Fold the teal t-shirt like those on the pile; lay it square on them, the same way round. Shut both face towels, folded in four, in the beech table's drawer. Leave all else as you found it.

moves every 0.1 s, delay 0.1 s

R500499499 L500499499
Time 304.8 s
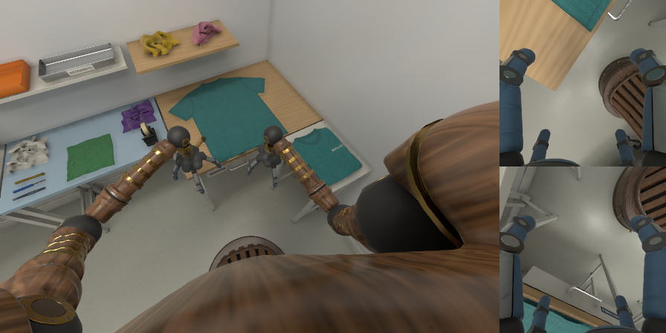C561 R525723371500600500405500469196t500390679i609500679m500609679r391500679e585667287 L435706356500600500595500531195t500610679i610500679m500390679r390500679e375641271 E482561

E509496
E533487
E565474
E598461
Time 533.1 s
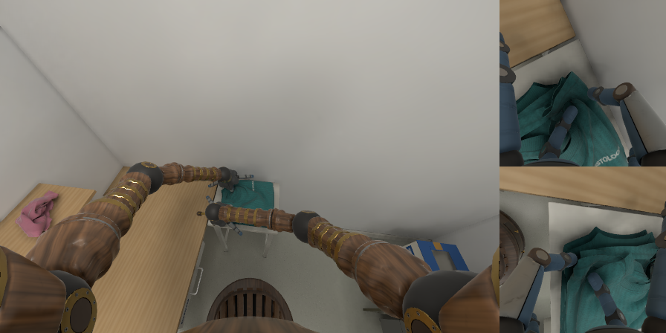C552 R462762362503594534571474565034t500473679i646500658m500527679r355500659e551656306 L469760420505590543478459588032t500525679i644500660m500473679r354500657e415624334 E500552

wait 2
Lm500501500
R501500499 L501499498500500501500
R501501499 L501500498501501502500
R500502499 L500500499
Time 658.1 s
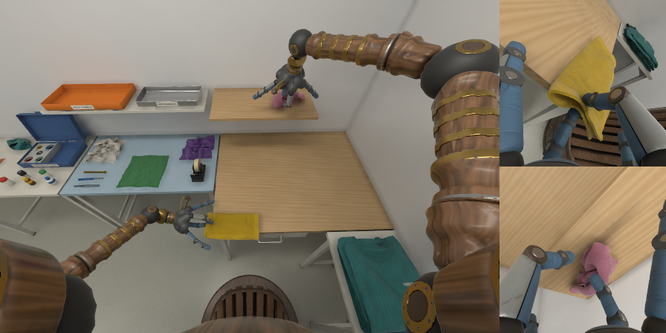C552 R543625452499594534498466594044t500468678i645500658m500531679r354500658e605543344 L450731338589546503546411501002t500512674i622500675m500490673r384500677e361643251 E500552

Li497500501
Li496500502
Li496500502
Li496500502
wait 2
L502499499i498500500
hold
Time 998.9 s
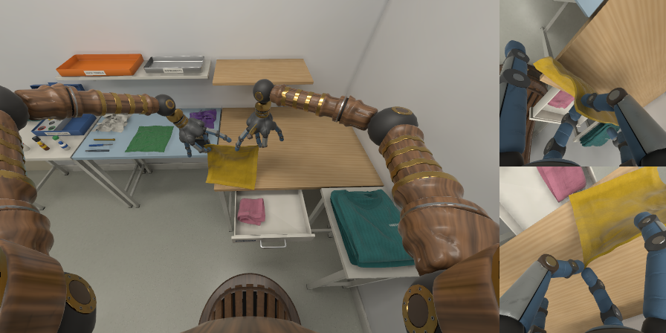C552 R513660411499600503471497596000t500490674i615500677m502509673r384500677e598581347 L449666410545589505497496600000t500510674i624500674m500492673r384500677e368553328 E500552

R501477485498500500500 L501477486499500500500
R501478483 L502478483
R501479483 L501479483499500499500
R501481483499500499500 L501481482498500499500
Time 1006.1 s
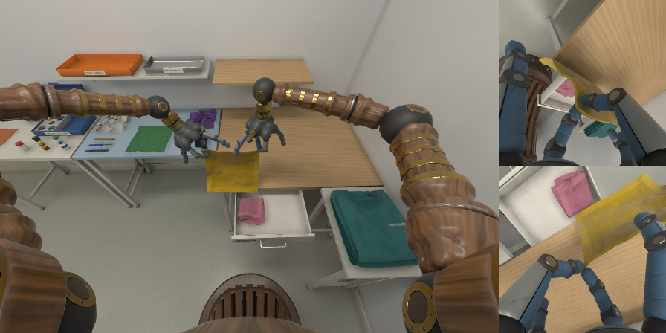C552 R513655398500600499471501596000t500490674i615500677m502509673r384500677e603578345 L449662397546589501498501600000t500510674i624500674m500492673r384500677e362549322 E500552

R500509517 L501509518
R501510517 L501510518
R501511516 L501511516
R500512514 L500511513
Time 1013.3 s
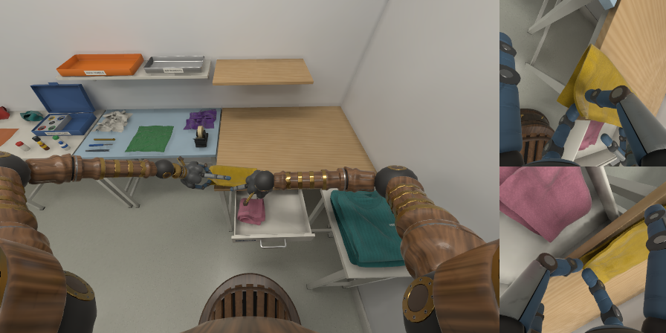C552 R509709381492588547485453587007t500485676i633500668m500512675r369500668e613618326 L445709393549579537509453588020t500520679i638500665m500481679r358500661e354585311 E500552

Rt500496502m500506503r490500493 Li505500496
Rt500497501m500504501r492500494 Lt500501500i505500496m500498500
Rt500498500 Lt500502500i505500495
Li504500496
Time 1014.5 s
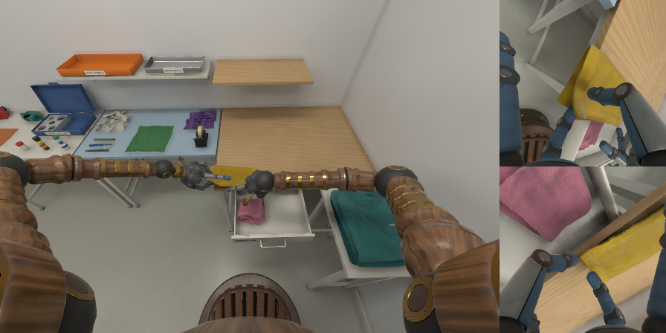C552 R509709381492588547485453587030t500475679i646500657m500524679r356500659e613618326 L445709393549579537509453588030t500525679i639500664m500475679r354500658e354585311 E500552

hold
Li507500494
hold
hold
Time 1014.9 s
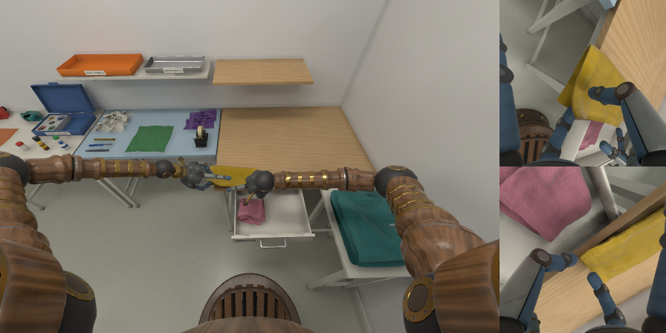C552 R509709381492588547485453587032t500474679i646500657m500525679r356500659e613618326 L445709393549579537509453588032t500526679i646500658m500474679r354500658e354585311 E500552

hold
hold
R501499500
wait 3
R501494495t500499500m500501500e500495503 L500493494m500499500
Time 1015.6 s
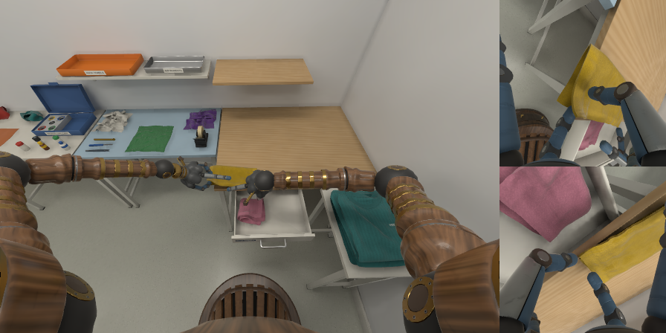C552 R509709381492588547485453587032t500474679i646500657m500525679r356500659e613618326 L445709393549579537509453588032t500526679i646500658m500474679r354500658e354585311 E500552

R501488491t500498500m500502500 L499487491t500501500m500498500
R502485489499500500500 L497484490
R503486489m500502500 L497486490t500502500m500498500
R503488490t500499500 L498490493501503500500t500502500
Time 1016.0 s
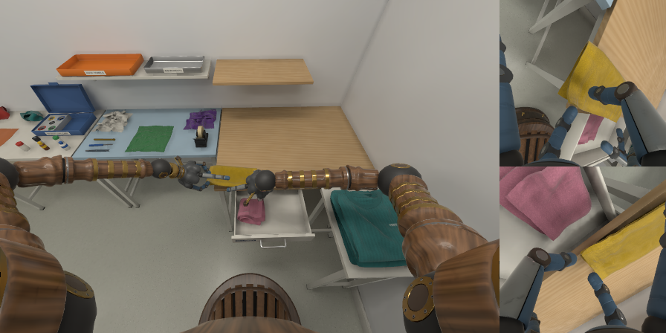C552 R510705378492588546485453587035t500473679i646500657m500527679r356500659e614616327 L443704390549579538509453588035t500527679i646500658m500473679r354500658e351584307 E500552

R504489490500499499500t500499500m500502500 L496495496503505499500t500503500m500498500e506477514
R505490491501498499500 L495497499504507498500e519457532
R505490490501498499500t500499500e503498499 L493497500505508498500m500498500e535444548
R506490490500498499500e505491501 L492495502506508499500t500502500m500498500e531456539
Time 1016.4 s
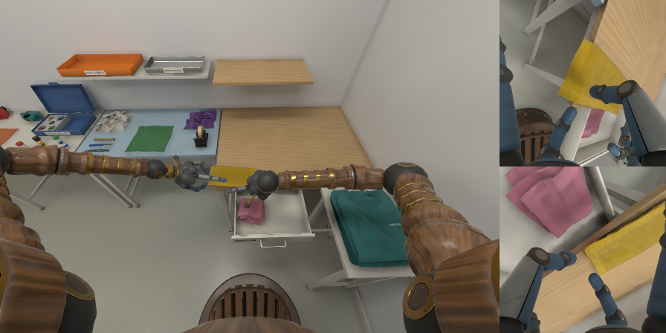C552 R511700374492588547483453587038t500472679i646500657m500529679r356500659e617614326 L441701389553576537515448584039t500530679i646500658m500471679r354500658e352573311 E500552

R507489491501497499500 L495495497505509499500t500501500m500499500e517480519
R507489490501497498500t500499500m500501500 L493498497504509498500t500502500m500497500e504498505
R507490489501498498500t500500499m500500499 L492498499505510498500t500501500m500499500e500504501
R509490490501498499500t500498500m500502500 L490498499506511498500t500503500m500497500
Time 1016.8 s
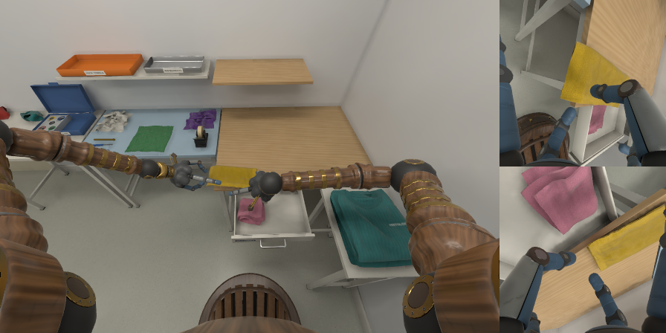C552 R513696370492588547479452585039t500471679i646500657m500529679r356500659e620611326 L438700389560572535524441577043t500531679i646500658m500469679r354500658e358563319 E500552

R511492491500498499500t500499500m500501500e506497497 L490499500505510498500t500501500m500499500e498508498
R512492492500497499500t500498500m500502500e509491497 L491498502505509498500t500503500m500497500e496511495
R512493492501497499500t500499500m500501500e510489497 L491499501505509498500t500501500m500499500e498511498
R513493494501498499500t500499500m500502500 L491499501506509498500t500503500m500497500e501509501
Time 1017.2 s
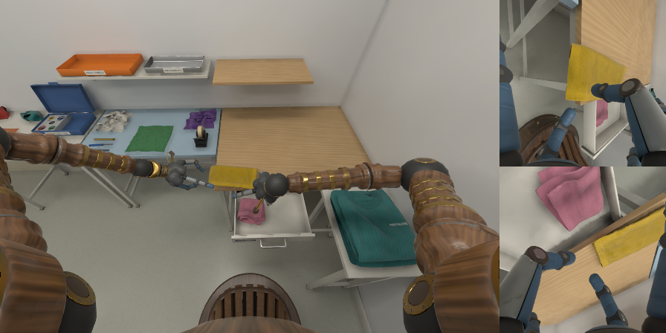C552 R518692366492587548474452584042t500469679i646500657m500530679r356500659e624608324 L434700390568567531533435568048t500534679i646500658m500467679r354500658e356566317 E500552

R512495494501498499500m500501500 L491499501505509498500t500501500m500499500e500510499
R512496495501498499500t500499500m500501500 L491498502505508498500t500502500m500497500
R512497495501498499500 L491499503505507499500t500501500m500499500
R512499495500498499500t500499500 L492501502504507499500t500502500m500497500
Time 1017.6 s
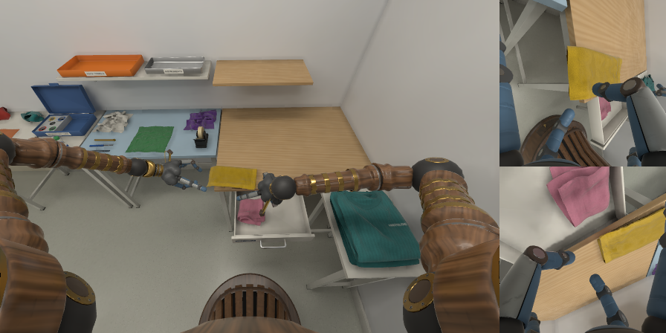C552 R523691364491587549471451582044t500468679i646500657m500532679r356500659e629604322 L429701390573563527540429558052t500536679i646500658m500465679r354500658e355570316 E500552

R511498498500499499500 L492499503504507499500
R508499498500499499500 L495499501502504499500
hold
hold
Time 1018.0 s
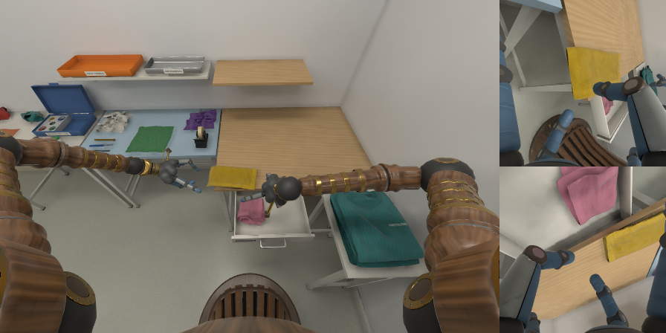C552 R527691363492587549469451581045t500468679i646500657m500532679r356500659e633602320 L426700391576560523543426551055t500537679i646500658m500462679r354500658e356572317 E500552

Rm500501500 L501499499501500500500
R504500498500497498500t500499500 L501498499503499503500
R507500496500494496500 L501497499505498505500
R508499495500493496500 L500496499505498506500
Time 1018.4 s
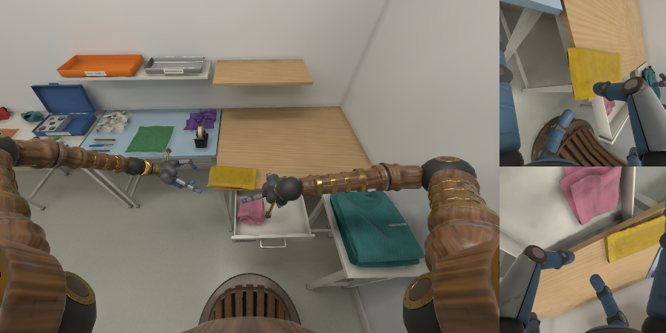C552 R528691363492587549465452580046t500467679i646500657m500533679r356500659e633601320 L427700391574562526545425549056t500537679i646500658m500462679r354500658e356572316 E500552

R507499495500493496500 L500497498506498507500e497491497
R507499495500492495500 L501496498506498508500
R508500495500491495500m500501500 L501497498506498508500e497494497
R508500495500491495500e499483507 L501497499507498508500
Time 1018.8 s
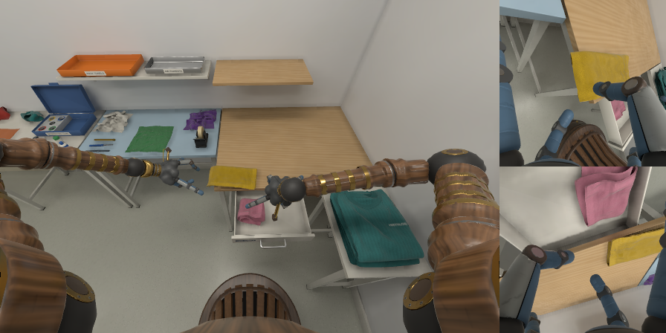C552 R530690361492588548452455575046t500467679i646500657m500533679r356500659e634595322 L426699392567567534551426544056t500537679i646500658m500462679r354500658e353568313 E500552

R508499494500492495500e499482507 L501497499507497508500t500501500e491503490
R508498494500491494500 L500497498507497508500
R508500494500491494500t500499500 L501498498507498508500
R508500495500491494500 L501498498508497508500
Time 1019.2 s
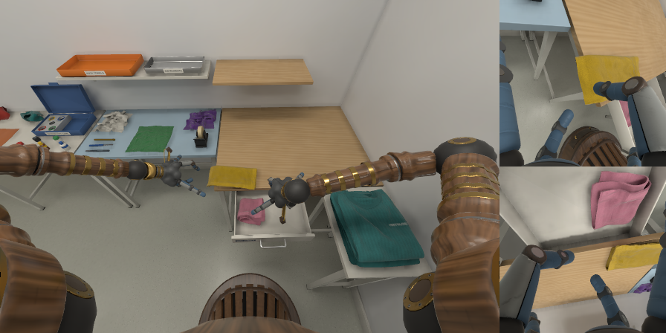C552 R534690359493588547439459568047t500467679i646500657m500534679r356500659e634588324 L426698392557570543559429539056t500538679i646500658m500462679r354500658e348568307 E500552

R508499495500490494500 L501498498508497509500e485526472
R508499494500490494500 L501497498508497509500
R508499493500490494500t500499500m500501500 L502498498508497509500e489542466
R508500493500489493500 L502498498508497509500e492549462
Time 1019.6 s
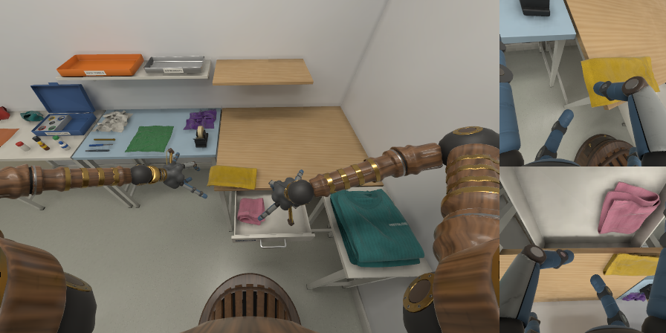C552 R537690357494588546426465557048t500466679i646500657m500534679r356500659e634581326 L426698392545571554567433533057t500538679i646500658m500462679r354500658e342578295 E500552

R508500494500489493500 L501498498507498509500t500501500m500499500e497545467
R508500494499489494500 L501497499503499508500
R509500494499489494500 L501497500497501506500e504494513
R509500494499488493500 L502498501494503505500m500499500
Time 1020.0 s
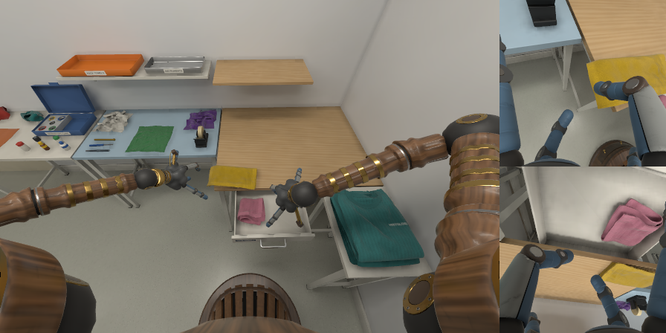C552 R541690355496589545414474543050t500465679i646500657m500534679r356500659e633574329 L425697392535573559574440530058t500539679i646500658m500462679r354500658e340594283 E500552

R508500493499488493500m500501500e491480508 L502498501494503505500t500501500m500498500e506473529
R508500493499488494500 L501498500494503506500
R508501492500487494500e499490501 L501497500494503506500t500501500
R507501492500487493500e505500497 L501496501493503505500
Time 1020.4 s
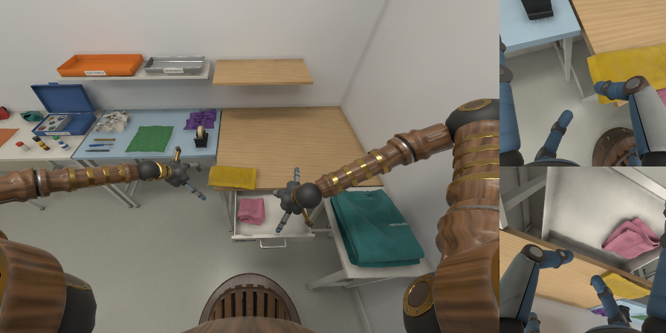C552 R544690352496590544405483526050t500465679i646500657m500535679r356500659e630566331 L425697392531581550580449532060t500540679i646500658m500460679r354500658e342584293 E500552

R508501492499488493500e507505494 L501497501493503506500t500501500m500499500
R508501494499488493500e508504494 L501498501494504506500
R508501494499487493500e507503494 L502497501494504506500e519476529
R506501493499487493500e506504495 L501498501493503506500e517484523
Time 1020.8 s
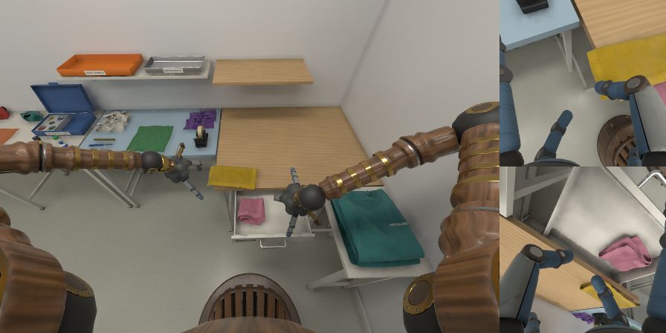C552 R547690349497591542400494507051t500465679i646500657m500535679r356500659e632566329 L425696392527587541586459532062t500541679i646500658m500459679r354500658e348568307 E500552

R505500493500488494500e505504495 L501497501493503506500e514490519
R503501495500493496500e503505497
Re500502500
R500500499500500500500
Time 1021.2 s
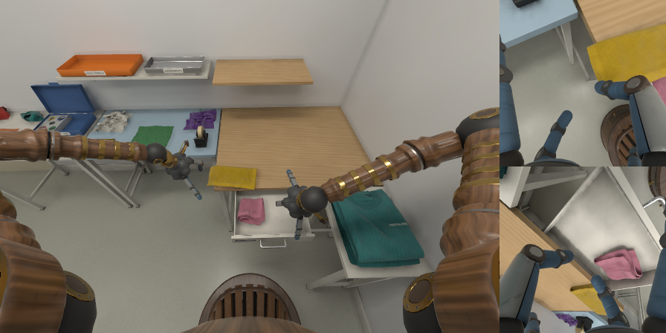C552 R549692347498591541400502493051t500465679i646500657m500535679r356500659e635568327 L425696393522592533589467532062t500541679i646500658m500459679r354500658e352564313 E500552

hold
hold
hold
R503501496500494497500t500499500m500501500 L500500500498502498500t500501500m500499500e503499504
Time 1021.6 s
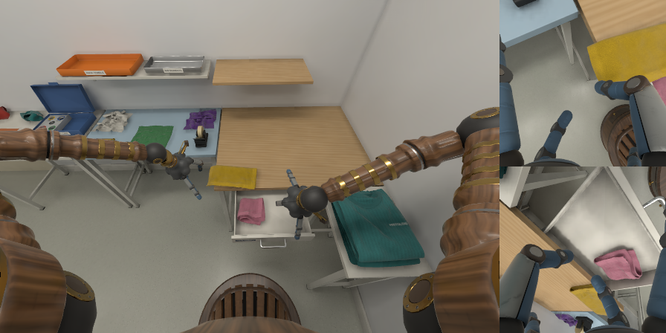C552 R549691347498591541400501493051t500465679i646500657m500535679r356500659e635568327 L425696393522592533589467532062t500541679i646500658m500459679r354500658e352564313 E500552

R505501494500488495500e499495501 L500500502495505496500t500502500m500498500e503505503
R506501494500486494500e505501495 L499500503494506494500e498515497
R506501494500487494500t500499500m500501500e507505493 L500501503495507491500t500502500m500498500e493528489
R505501494500487494500e508505493 L500500504496507490500
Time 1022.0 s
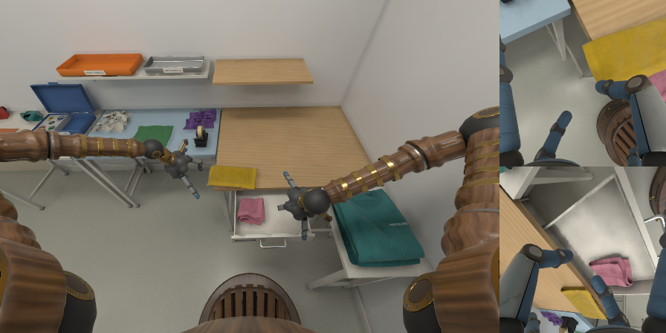C552 R551692345498591541403509476052t500464679i646500657m500536679r356500659e636568326 L425697393531592525589463528066t500543679i646500658m500457679r354500658e352567312 E500552

R505502493500487494500e508506493 L500502503495507490500t500501500
R505501494500486494500e507505493 L500502504495507490500t500501500m500499500
R505502495500486494500t500499500m500501500e506504494 L500503505495507490500t500501500m500498500
R504502495500487494500e501498500 L501503505496507491500t500501500
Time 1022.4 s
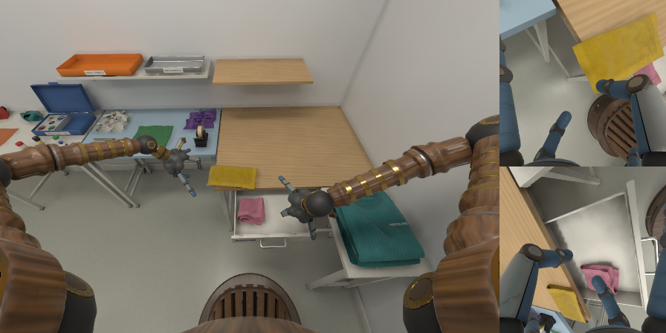C552 R553692343498592540412518456054t500464679i646500657m500537679r356500659e639569323 L425697395546587514585452522068t500544679i646500658m500456679r354500658e349581306 E500552

R504502495500488495500e499499500 L501504504496506491500t500502500
R504502495499488495500e503503496 L501504504495506491500
R503501494499487494500t500499500e506506494 L501504504496506491500m500499500
R503501495500487494500e505507494 L502503504498505492500t500501500
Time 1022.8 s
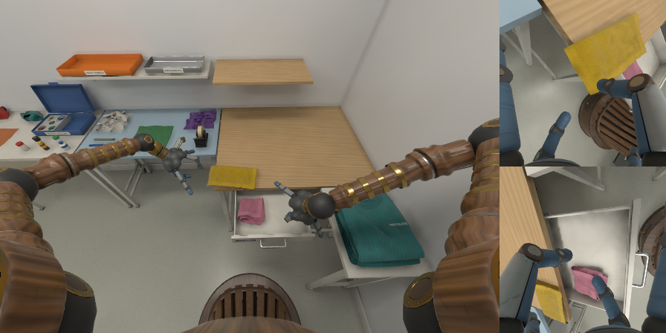C552 R554693341498592539424524440055t500463679i646500657m500537679r356500659e641570322 L426699397559580502579441517072t500546679i646500658m500455679r354500658e353595306 E500552

R503502495500488495500e504505495 L502504503501504493500t500501500m500498500
R502502495500488495500e500499501 L503506502502504493500
R502501496500488495500e497499502 L504506502502503493500t500502500m500498500
R502501496500489495500e497496504 L504506503502503493500
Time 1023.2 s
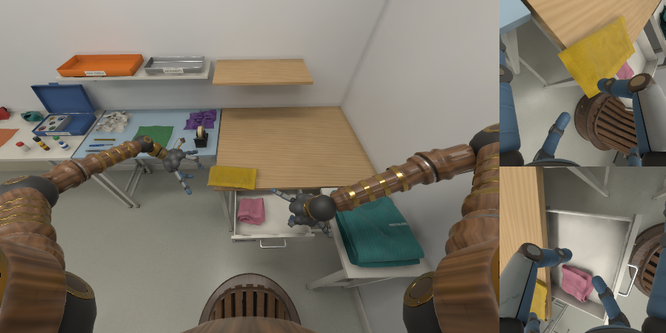C552 R555695339499592539440530426056t500462679i646500657m500537679r356500659e642572320 L427702399568573498573432512074t500547679i646500658m500453679r354500658e357604307 E500552

R502501496500489495500e499500501 L504506503502503493500
R502502496500489495500e502506497 L506508502502503493500m500499500
R502501496500490495500e503507496 L507507502502503494500t500501500m500498500
R502501496500490495500e500501501 L507508502502503494500
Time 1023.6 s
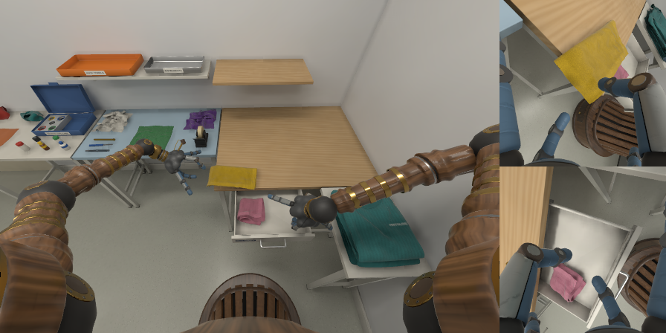C552 R556695338499592538455534417056t500462679i646500657m500537679r356500659e642572320 L430704400576565497565424506077t500548679i646500658m500452679r354500658e363612308 E500552

R501501497499490495500m500501500e499500502 L507507502502502494500t500502500
R501502498499490495500 L506508502502502494500t500501500
R501501497500490496500e499501500 L506508502502503494500t500501500m500499500
R501501497500491496500 L507508502501503495500
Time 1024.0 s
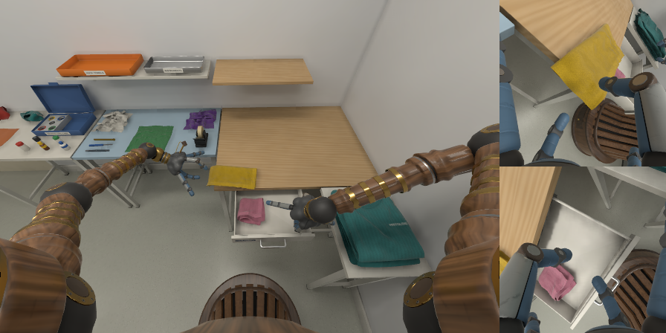C552 R556696337500593537472536411057t500462679i646500657m500538679r356500659e642573320 L432708402582558495558418501080t500550679i646500658m500450679r354500658e370619311 E500552

R502501497500491496500e500503499 L508508501501502495500t500501500
R501501497500491496500 L508508501502502495500
R500501497500492497500e501503499 L507507501502502495500t500501500m500499500
R500501498500492497500e502505497 L506506502501502495500t500501500
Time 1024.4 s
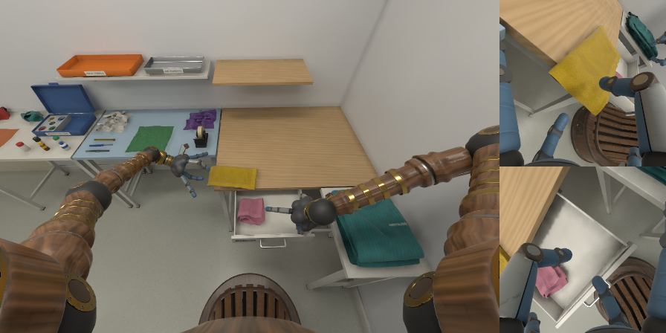C552 R556697336501593537487537408057t500462679i646500657m500538679r356500659e641574320 L436712403586551493551414497082t500551679i646500658m500450679r354500658e379624316 E500552

R501500498500493497500e502504497 L507507500501502496500
R501500498500496498500
R500500498
L500498499500500500500
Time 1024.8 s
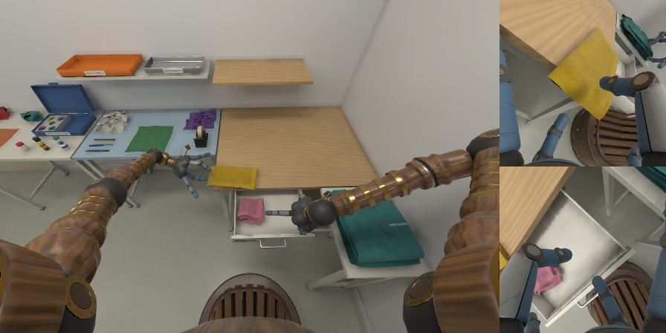C552 R556697335501593537496537407057t500462679i646500657m500538679r356500659e642575319 L437714403588547492547412495083t500552679i646500658m500449679r354500658e388626320 E500552

hold
hold
hold
hold
R499500499 L500498498
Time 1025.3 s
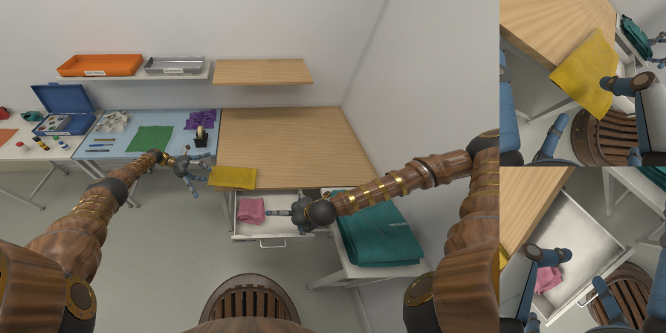C552 R556697335501593537495537407057t500462679i646500657m500538679r356500659e642576319 L437714403588547492546412495083t500552679i646500658m500449679r354500658e389626321 E500552

L500497497
hold
L500498498
hold
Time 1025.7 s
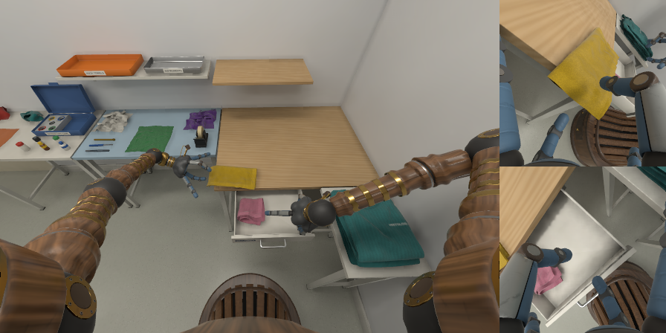C552 R556697335501593537495537407057t500462679i646500657m500538679r356500659e642576319 L437714403588547492546412496083t500552679i646500658m500449679r354500658e388626320 E500552

hold
L502499498t500501500m500499500
L504500498
L505501498t500500499
L506500498t500501500
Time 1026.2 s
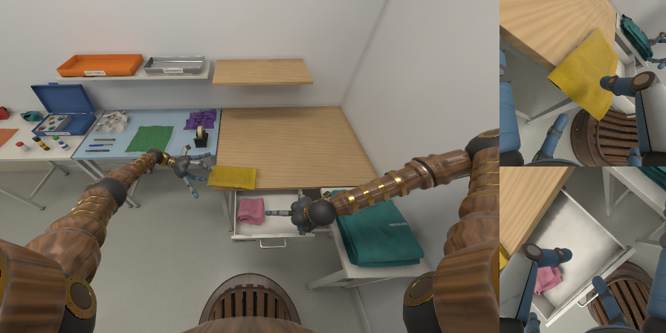C552 R556698335501593537495537407057t500462679i646500657m500538679r356500659e642576319 L438714403588547492546412495085t500552679i646500658m500448679r354500658e388626320 E500552

L506500498m500499499
L506500498
L506500498t500501500m500498500
L506500498
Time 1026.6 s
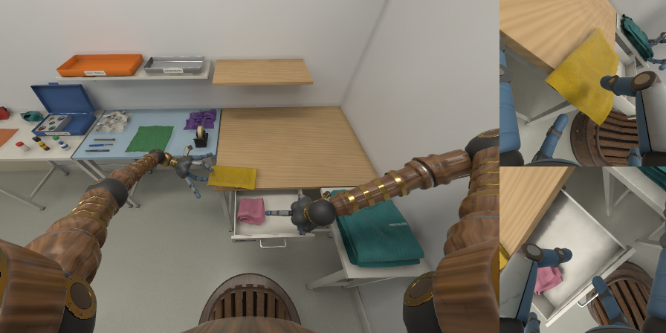C552 R556698335501593537495537407057t500462679i646500657m500538679r356500659e642576319 L441715403588547492546412495086t500553679i646500658m500447679r354500658e389627320 E500552

L506500498m500499500
L506499498
L506499498t500499500m500501500
L506499498
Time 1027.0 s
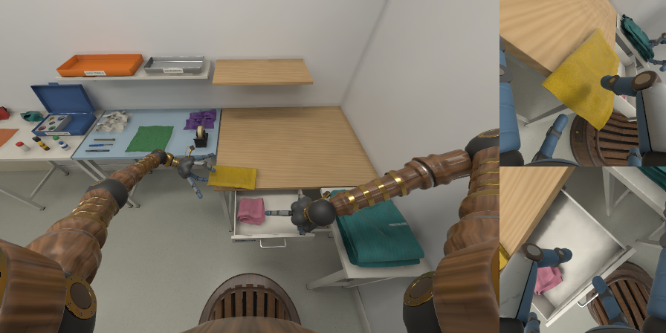C552 R556698335501593537495537407057t500462679i646500657m500538679r356500659e642576319 L443715403588547492546412495088t500554679i646500658m500446679r354500658e389627320 E500552

L506499498
L506498498
L506498498
L506498498
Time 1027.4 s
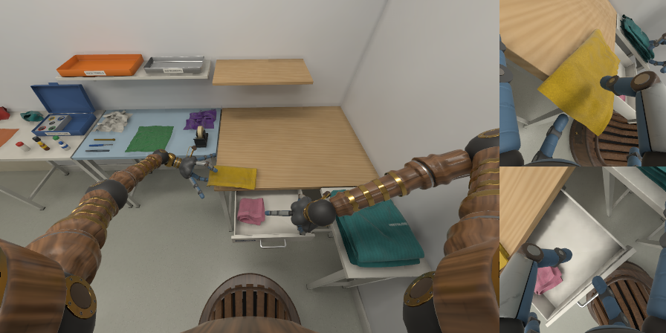C552 R556698335501593537495537407057t500462679i646500657m500538679r356500659e642576319 L446715403588547492546412495086t500553679i646500658m500447679r354500658e388627319 E500552

L505499498
L506499498
L506498498t500499500m500501500
L506498498
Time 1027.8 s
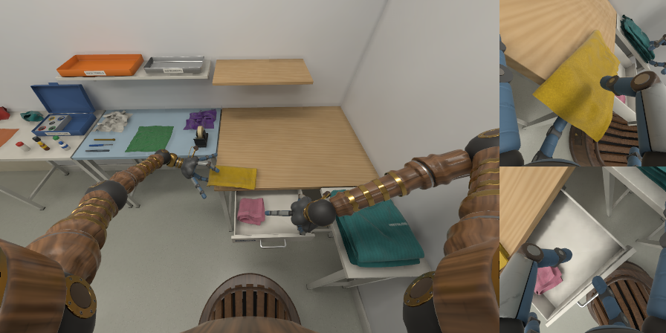C552 R556698335501593537495537407057t500462679i646500657m500538679r356500659e642576319 L448715403588547492546412495086t500553679i646500658m500447679r354500658e388628319 E500552

L505498499
L504498499
hold
hold
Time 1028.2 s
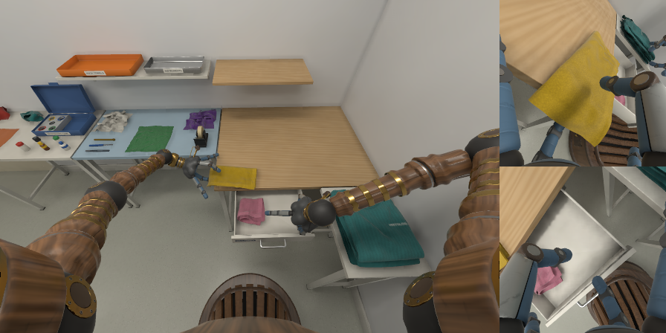C552 R556698335501593537495537407057t500462679i646500657m500538679r356500659e642576319 L450715403588547492547412495084t500552679i646500658m500448679r354500658e388628319 E500552

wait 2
L500498498m500501500
L499497498t500495499i499500501m500508498r501500501
Lt500498500i500500499m500503500r500500499
L499498499t500495500m500505500
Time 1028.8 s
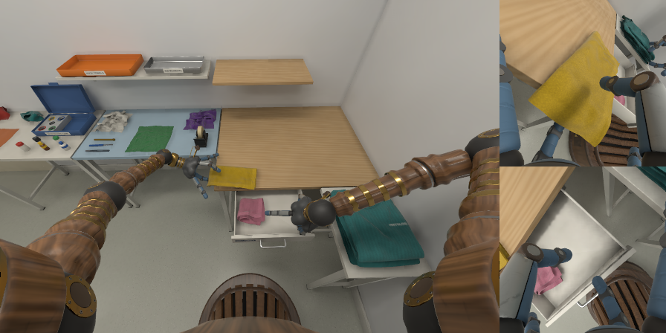C552 R556698335501593537495537407057t500462679i646500657m500538679r356500659e642576319 L450715403588547492547412495082t500551679i646500658m500449679r354500658e387628318 E500552

L499498499t500496501i501500499m500503501
L499497499m500504500r497500497
Lt500495500m500505500
L499498498t500493498i502500498m500510497r497500497
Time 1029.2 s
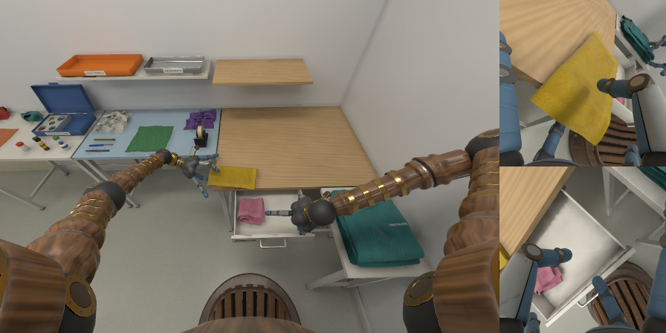C552 R556698335501593537495537407057t500462679i646500657m500538679r356500659e642576319 L449714403588547492546412495071t500545679i643500660m500455679r359500662e387628318 E500552

L499497498t500484494i498500502m500522492r501500500
L499497499t500496500i502500498m500503500r496500496
Lt500499502m500499503
L500498499t500502502i503500497m500498502r493500494
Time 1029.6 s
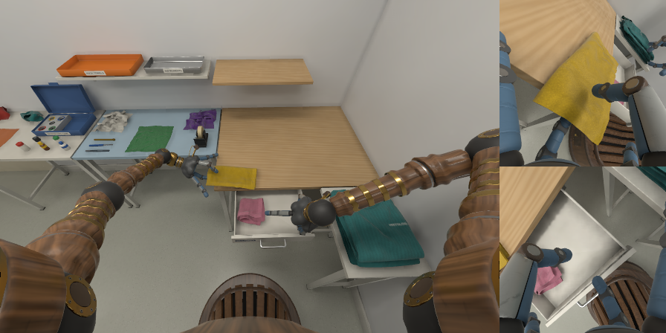C552 R556698335501593537495537407057t500462679i646500657m500538679r356500659e642576319 L449714403588547492547412495044t500533676i642500661m500470674r362500665e386627318 E500552

L499498499t500489495i497500503m500516493r497500497
L499497498t500497500i501500499m500503500r494500495
L499497498t500499502m500500503
L499498499t500503504m500495505
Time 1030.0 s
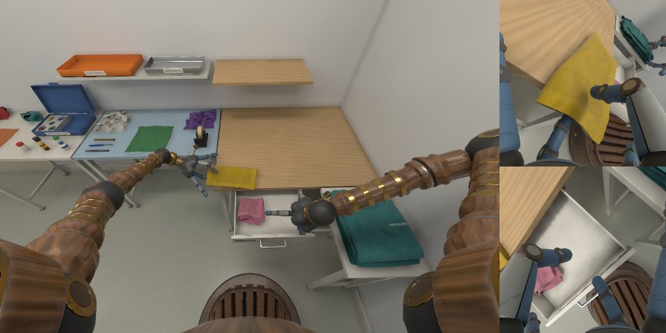C552 R556698335501593537495537407057t500462679i646500657m500538679r356500659e642576319 L449713403588547492546412496036t500529675i643500660m500474674r361500663e386627318 E500552

L499498499t500498501m500501502
L499498499t500495500m500505500
L498498499t500494500m500505500
Lt500495500m500505500
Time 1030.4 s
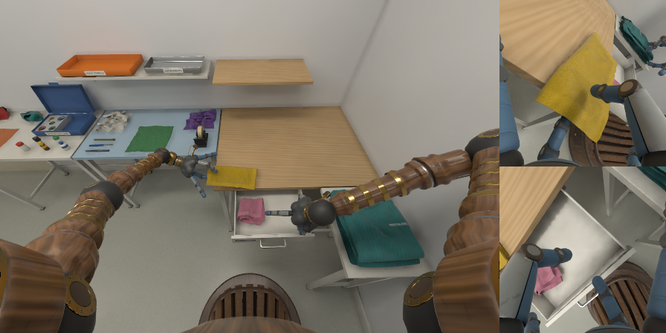C552 R556698335501593537495537407057t500462679i646500657m500538679r356500659e642576319 L448713403588547492547412495041t500530679i646500658m500470679r354500658e386627318 E500552

L499498498t500495500m500505500
L499498498t500495497i498500502m500509496r501500501
L498498499t500498500i501500500m500503500r500500499
Lt500496500m500505500
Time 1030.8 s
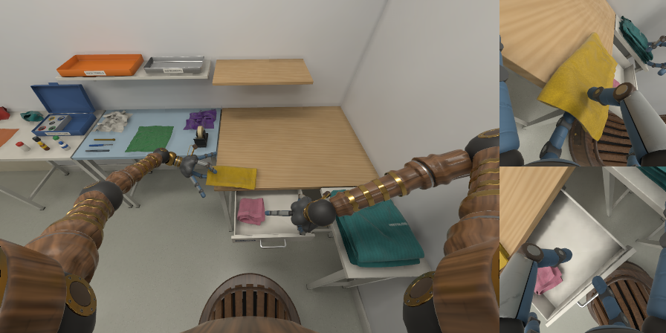C552 R556698335501593537495537407057t500462679i646500657m500538679r356500659e642576319 L447713403588547492547412495028t500524678i646500658m500476679r354500658e385627318 E500552

L499498499t500498502m500502502r499500499
Lt500495500m500504500
L498499499t500495500m500505500
Lt500495500m500506500
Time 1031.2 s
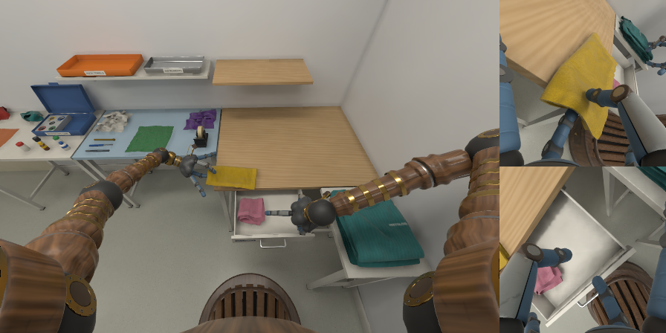C552 R556698335501593537495537407057t500462679i646500657m500538679r356500659e642576319 L447712403588547492546412495020t500520679i646500658m500480679r357500661e385627318 E500552

L499499498t500495500
L499499498500501501500t500495500m500506499
Lt500495500m500506499
L500499499500500500500t500495500m500506499
